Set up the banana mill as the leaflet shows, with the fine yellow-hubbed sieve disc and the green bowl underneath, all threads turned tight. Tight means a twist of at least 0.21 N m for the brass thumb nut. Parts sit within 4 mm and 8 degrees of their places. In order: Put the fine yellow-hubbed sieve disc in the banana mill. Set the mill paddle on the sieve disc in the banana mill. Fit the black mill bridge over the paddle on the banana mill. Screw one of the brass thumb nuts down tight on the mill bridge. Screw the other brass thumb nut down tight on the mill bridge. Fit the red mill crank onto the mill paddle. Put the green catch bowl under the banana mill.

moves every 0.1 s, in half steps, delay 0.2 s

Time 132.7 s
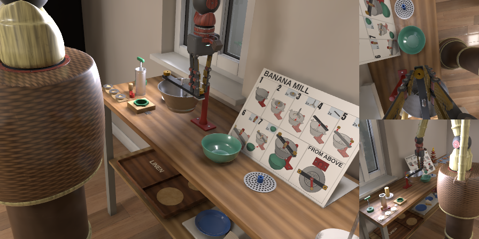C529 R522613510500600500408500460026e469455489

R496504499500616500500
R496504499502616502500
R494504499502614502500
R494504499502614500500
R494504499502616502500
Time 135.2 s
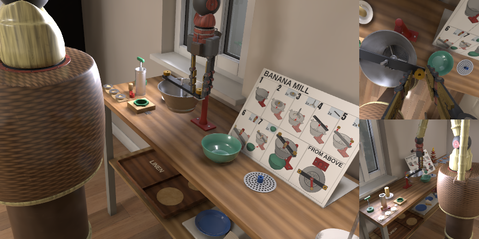C529 R521614510500600500583500444037e469455489

R498496500500454498500
R498494500500408498500
R498494498498390500500
R498496498498388500500
R498496500500386500500
R498496500500386500500
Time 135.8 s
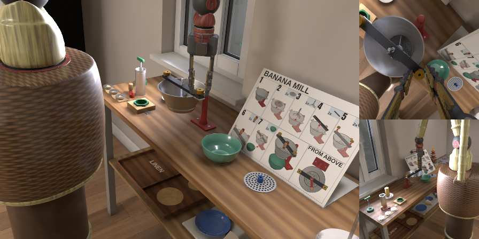C529 R521613510500600500600500493037e469455489

R498494498500386498500
R496494499500388498500
R496496499500388500500
R498498498500386500500
R500498500500386498500
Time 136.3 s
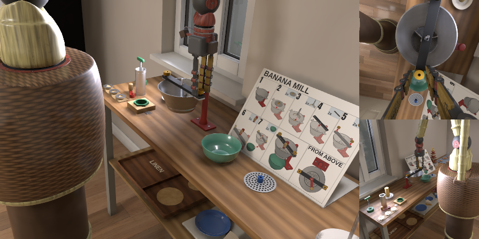C529 R521613510500600500556500583037e468454489

R498496500498386498500
R496496499498388498500
R498498498500388500500
R498498498500386500500
R498496500500386498500
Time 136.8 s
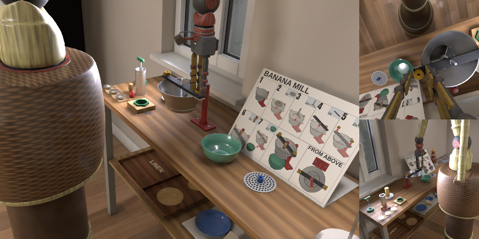C529 R521613510500600500457500590037e468454489

R498496500500386498500
R498498498498388498500
R498498498498388500500
R496496501500386500500
R498496500500386498500
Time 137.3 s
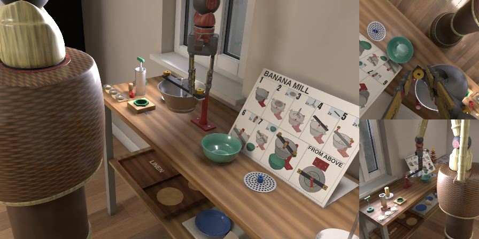C529 R522613510500600501400500509037e468455489

R498498498500386498500
R496498499500388500500
R498496498500388500463
R498496498500386498500
R498496498500394498500
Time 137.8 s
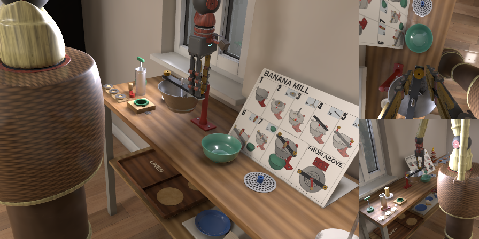C529 R521613510500600501442500419037e469455489

R496496501500434498500
R498496500500482500500
R498498498500542500500
R498498500500588500500
R498498500500610500500
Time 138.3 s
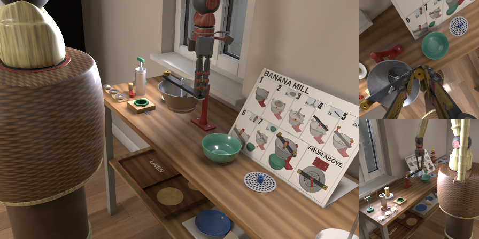C529 R521613510500600501509501400028e468455489

R498498500500614500500
R498498498502614502500
R498498498502614502500
R496498499500614500500
R496498499500612500500
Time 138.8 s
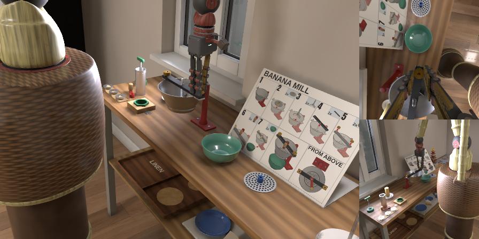C529 R522613510500600500425500434026e468455489

R496496499502612502500
R496496499502614502500
R496496499500614502500
R494496499500614502500
R494496499500614502500
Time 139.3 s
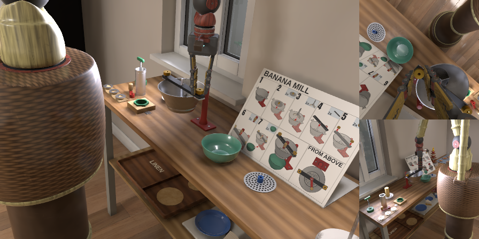C529 R522613510500600501405500531026e468455489

R494496499502614502500
R494496499502614502500
R494496499502614502500
R494496499502614502500
R494496499502612502500
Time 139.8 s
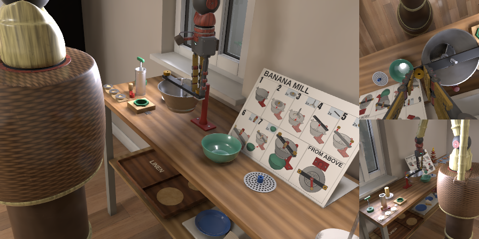C529 R522613510501600500479500598026e468454489

R494496501502612502500
R494496501502614502500
R494496501502614500500
R494496501502614500500
R494496501502614500500
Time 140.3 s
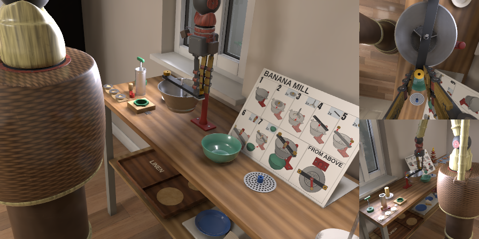C529 R522613510500600499574500567026e468455489

R494496501502614500511
R495496503502614500500
R496496503502606500500
R496496501502566500500
R498496498502524500500
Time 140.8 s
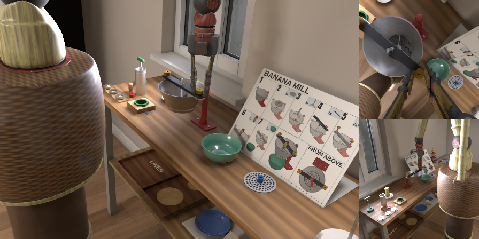C529 R522613510500600499598500480026e469455489

hold
R498498500500500500500
Re509498506
hold
hold
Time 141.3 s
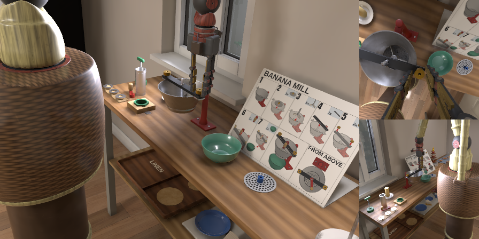C529 R521613510500600500582500443037e469455489

hold
hold
R498496498500454498500
R498496498500408498500
R498496500500388500500
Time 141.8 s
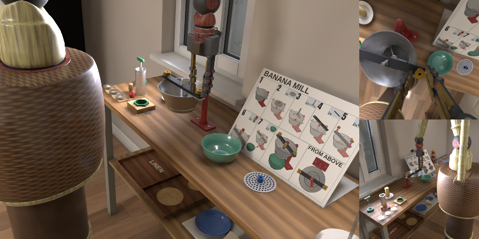C529 R521613510500600500584500446037e469454489

R498496500500388500500
R498496500500386498500
R498496498500386498500
R498498498498386500500
R498498498498388500500
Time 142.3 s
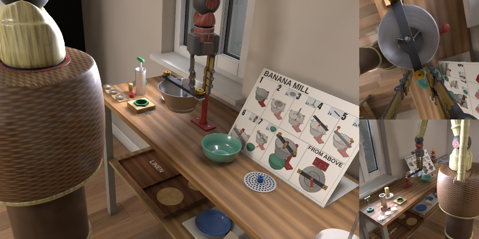C529 R521613510500600500590500544037e469454489

R498498500500388498500
R498496500500386498500
R498496498500386500500
R498496498500386500500
R498498498500388500500
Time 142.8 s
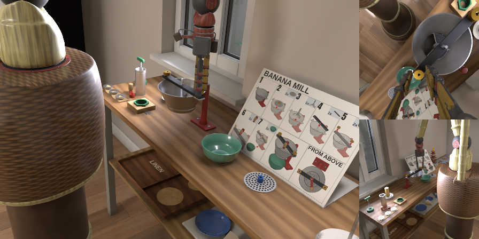C529 R521613510500600500508500600037e468454489

R498498498498388498500
R498496500498386498500
R496496501500386498500
R496496501500388500500
R498498498500388500500
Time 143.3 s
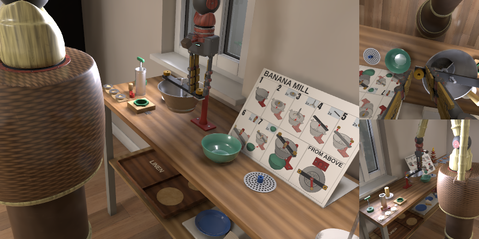C529 R522613510500600500418500557037e469454489

R500496498500386498500
R498498498500386498500
R496496499500386498500
R496498501498386500500
R498496500498388500500
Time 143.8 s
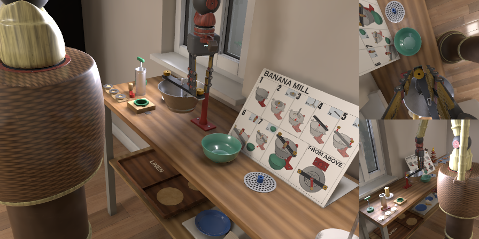C529 R522613510500600501405500468037e469454489

R498498500500388498463
R498496498500386498500
R495496497500394500500
R496496499500434500500
R498498500500482500500
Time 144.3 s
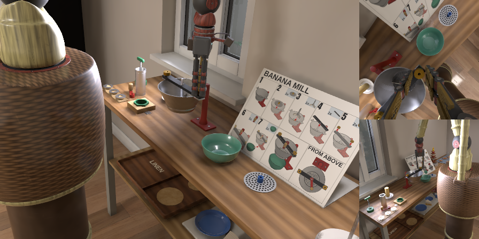C529 R522613510500600500490500401034e468455489

R498498500500542500500
R498498500500588500500
R498498498500610500500
R498498498502614500500
R498498498502614500500
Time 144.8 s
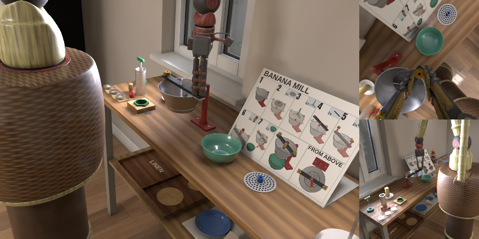C529 R521613510500600500468500405026e469455489

R496498499502614500500
R496498499502614502500
R495498497502612502500
R495498497502612500500
R495498497500614500500
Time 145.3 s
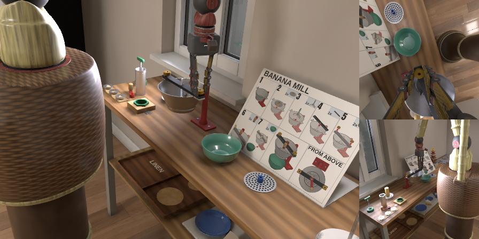C529 R522613511500600501402500480026e468455489

R493498497500614502500
R494498499500614502500
R494498499500614502500
R494498499500614502500
R494498499502614502500
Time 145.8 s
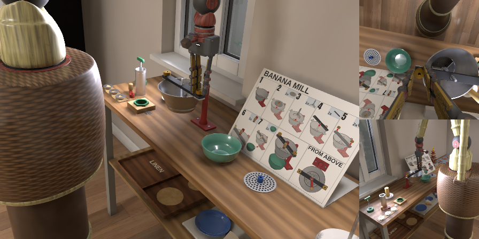C529 R522613510501600500433500575026e468454489

R492498500502612502500
R492496500502612502500
R492496502502614502500
R494496501502614502500
R494496501502614502500
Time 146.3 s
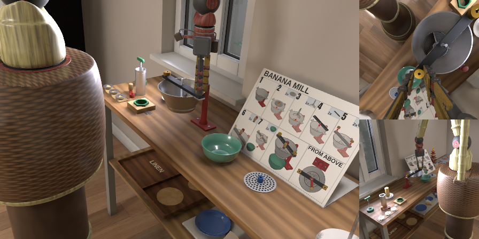C529 R522613510501600500531500595026e468454489

R494496501502614500500
R495496503502612500500
R495496503502612500500
R495496503502614500511
R496496503502614500500
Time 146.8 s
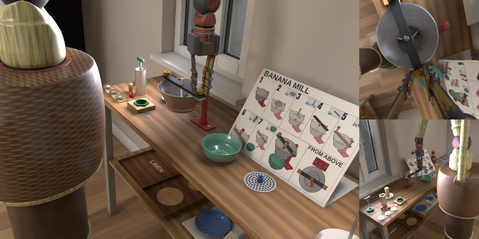C529 R522613510500600499598500522026e469455489

R496496503502606500500
R496496503502568500500
hold
hold
hold
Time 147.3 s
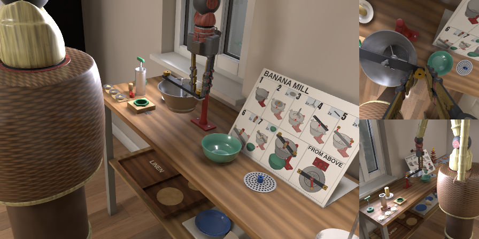C529 R521613511500600500582500443037e469455490

hold
hold
R498496498500454500500
R498496498500408498500
R498496498500388498500
R496498499500386500500
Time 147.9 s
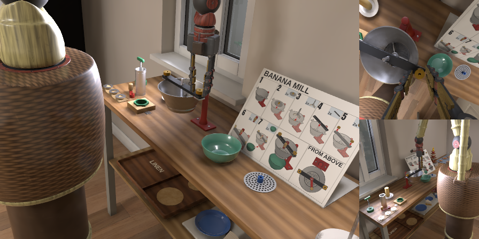C529 R521613510500600500593500463037e469455489

R498498500500386500500
R498498500500388500500
R498496500500388498500
R498496498500386498500
R498496498500386498500
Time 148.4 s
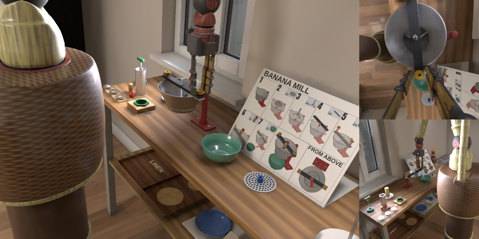C529 R521613510500600500579500561037e469455489

R498498498498386500500
R498498498498388500500
R498496500500388498500
R498496500500386498500
R498496498500386500500
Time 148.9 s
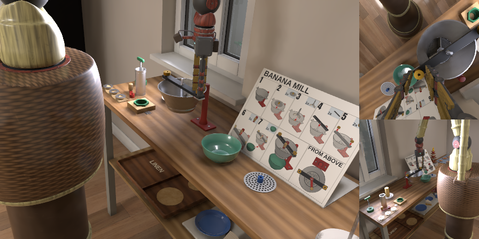C529 R521613510500600500487500599037e469455489

R498496498500386500500
R498498498500388498500
R498498500498388498500
R498496500498386498500
R498496500500386498500
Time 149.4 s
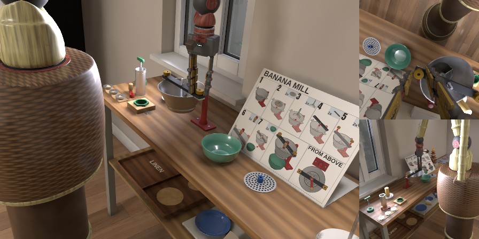C529 R521613510500600501408500539037e468455489

R496496499500388500500
R496496499500388500500
R498496498500386498500
R498498498500386498500
R498498500498386498463
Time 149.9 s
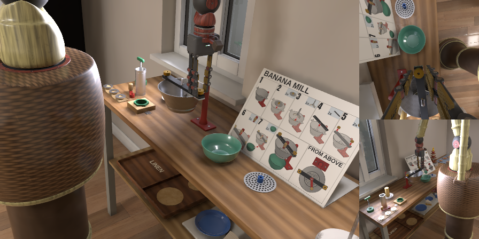C529 R521613510500600501420500441037e468455489

R498496500498388500500
R498496500500394500500
R498496500500432500500
R498498498500482500500
R498496498500542500500
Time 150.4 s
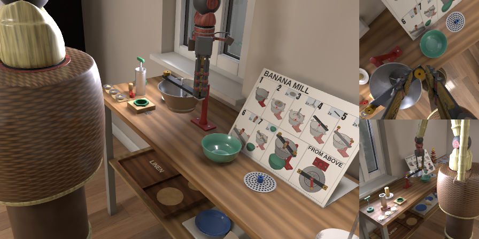C529 R522613510500600500505500400036e468455489

R498496498502588500500
R496496499502608500500
R496496499500612500500
R496496499500612500500
R496496499500612502500
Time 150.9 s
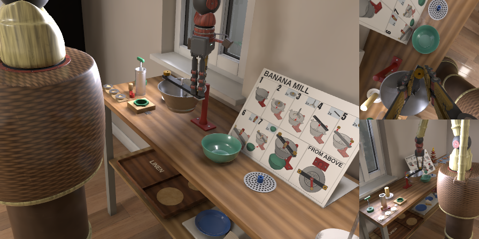C529 R522613510500600500450500414026e468455489

R496496499502612502500
R496496499502612500500
R496496499500612500500
R494496499500612502500
R494496499500612502500
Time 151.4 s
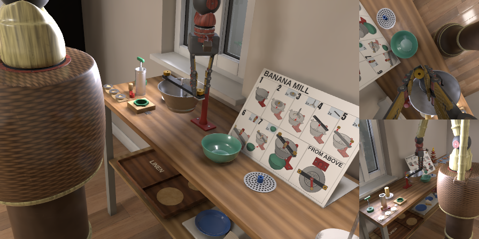C529 R522613510500600500400500499026e468455489

R494496499502612502500
R494496499502612502500
R494496499500614502500
R494496499500612502500
R494496499502612502500
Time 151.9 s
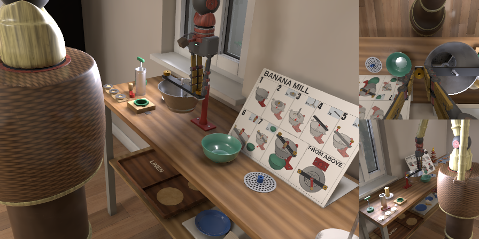C529 R522613510501600501439500579026e468454489

R494496501502612502500
R494496501502612502500
R494496501502612502500
R494496501502612502500
R494496501502612500500
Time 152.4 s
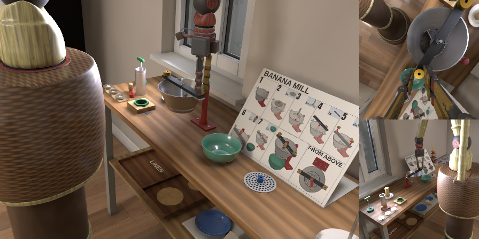C529 R522613510500600499536500593026e468455489

R494496501502612500500
R494496501502612500500
R494496501502612500500
R496496501502612500500
R496496501502612500511
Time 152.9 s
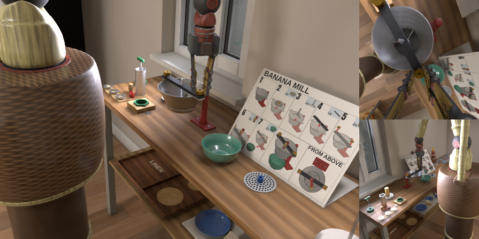C529 R522613510500600500600500507026e468455489

R496496501502612500500
R496496501502604500500
R496496501500566500500
R496496501500526500500
R498496500
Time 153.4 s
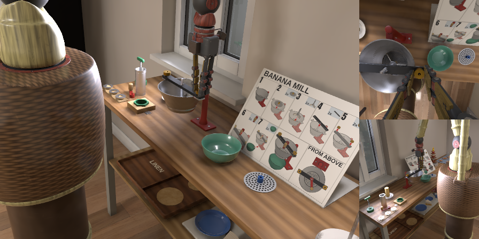C529 R521613510500600500562500422030e468455489

hold
hold
hold
R498496500500454500500
R498496500500408500500
R498498498500390500500
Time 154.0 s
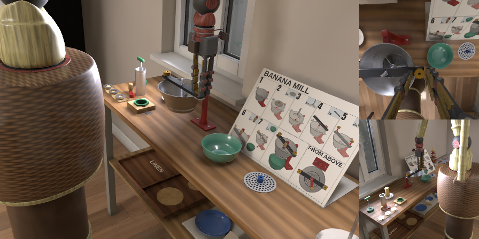C529 R521613510500600500558500419037e468455489

R498498498500388498500
R498496498500388498500
R496496499500388500500
R498496498498388500500
R498496500498388498500
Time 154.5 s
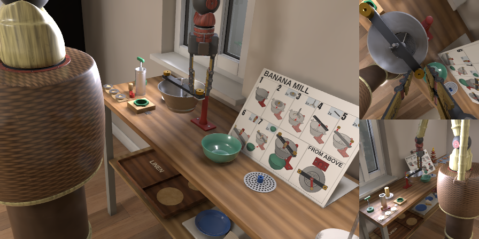C529 R521613510500600500600500509037e468455489

R498496500500388498500
R496498501500388500500
R498498498500388500500
R498496498500388500500
R498496498500388498500
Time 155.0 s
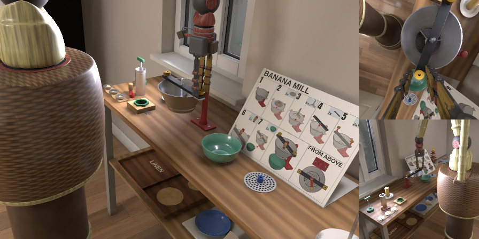C529 R521613510500600500544500590037e468455489

R498496500500388498500
R498498500498388498500
R498496500498388500500
R498496498500388500500
R498496498500388500500
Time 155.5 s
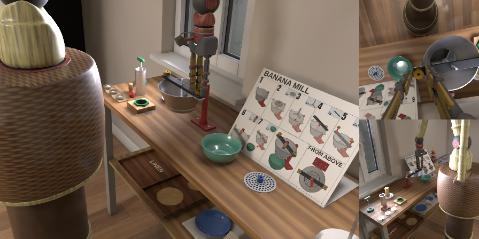C529 R521613510500600500445500584037e468455489

R498498498500388498500
R498498500500388498500
R498496498500388498500
R498496498500388498500
R498496500498388500500
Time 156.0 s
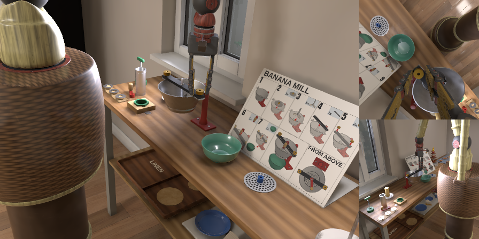C529 R521613510500600501400500496037e468455489

R498498500498390500500
R498496500500390498500
R498496498500388498463
R498496498500388498500
R496498499500396500500
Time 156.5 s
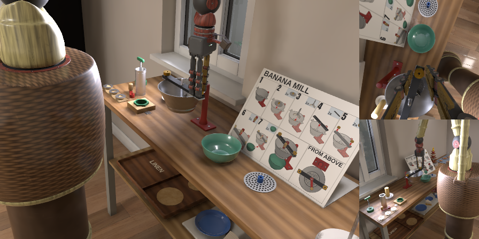C529 R522613510500600500451500413037e468455489

R496498501500434500500
R498496500500482500500
R498496500500540500500
R498494500500588500500
R498494500500610500500
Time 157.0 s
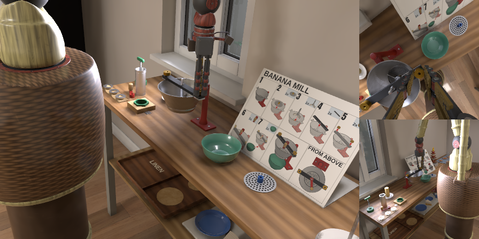C529 R521613510500600500504500400027e468455489

R498492500502612500500
R498492498502612500500
R498492498502612500500
R496490499502612500500
R496490499502612500500
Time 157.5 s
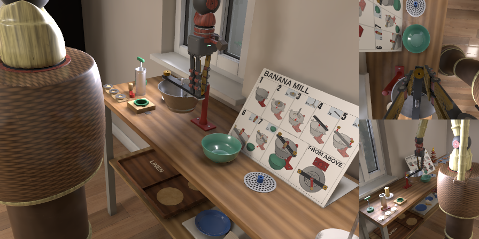C529 R522613510500600500419500441026e468455489

R496490499502612502500
R496490499500612502500
R496490499500612502500
R494490499500612500500
R494490499500612500500
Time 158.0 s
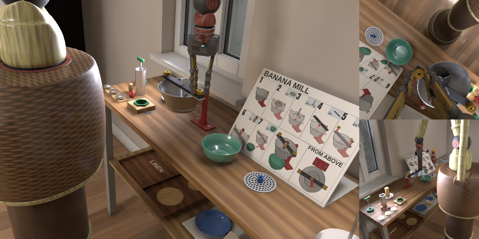C529 R522613510500600500408500539026e468455489

R494490499500612502500
R494490499502612502500
R494490499502612502500
R494490499502612502500
R494490499502612502500
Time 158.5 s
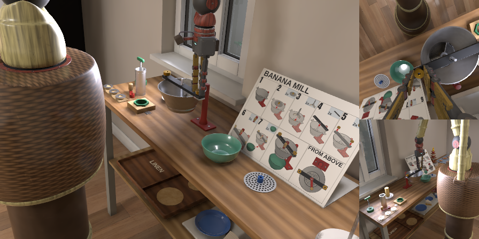C529 R522613510501600500486500599026e468454489

R494490501502612502500
R494490501502614502500
R494490501502612502500
R494490501502612502500
R494490501502614500500
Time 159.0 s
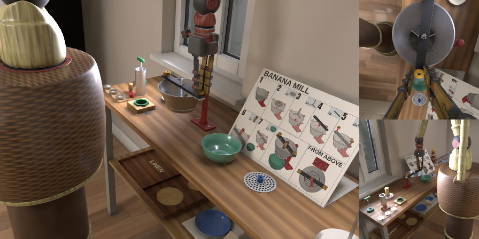C529 R522613510500600500578500563026e468455489

R496490501500614500500
R496492501500614502500
R496494501500614502500
R496494499502614500500
R496494499502606498500
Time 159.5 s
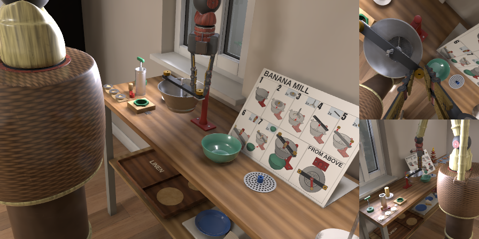C529 R522612511499600500594501467027e468454489

R494496499500568500500
hold
R496496501500506500500
hold
hold
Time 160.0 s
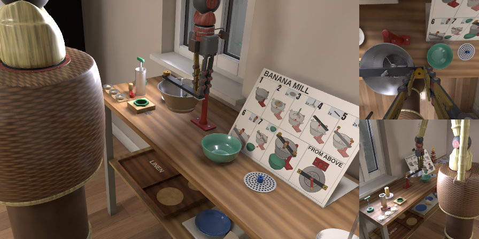C529 R522612510500600500559500419026e468454489

R496496499500502500518
hold
hold
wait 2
R498496500500500500500
hold
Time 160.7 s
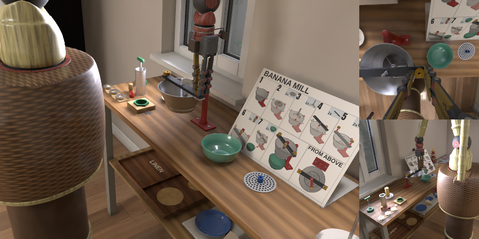C529 R521612510500600500558500419031e468454489

hold
R498494500
R498474498
R494454501500496500500
R484444520500480500500
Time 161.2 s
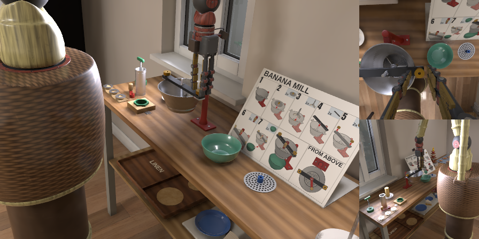C529 R522612510500600500558500419044e468454489

R470448543500462500500
R455466568500450500500
R442488587500444500500
R436498595498440500500
R436498597500440502500
